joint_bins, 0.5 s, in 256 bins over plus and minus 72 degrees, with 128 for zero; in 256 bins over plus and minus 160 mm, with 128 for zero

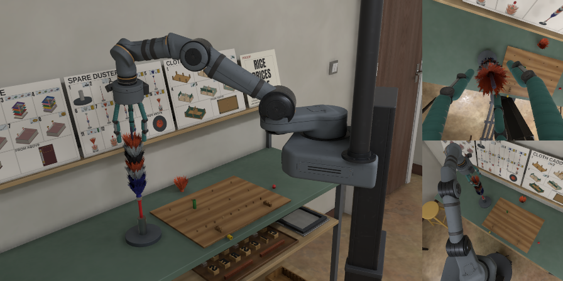R joints -35 25 51 46 -36 92 132, 696 147 417, 12 -12 -99, 52 -84 16, 82. Torso joints 989. Base. Camera -136 1270 888, 40 -85 -35, -91 -41 -4

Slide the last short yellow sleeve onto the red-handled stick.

130 125 127 126 126 132 126 163 128 128 128 128
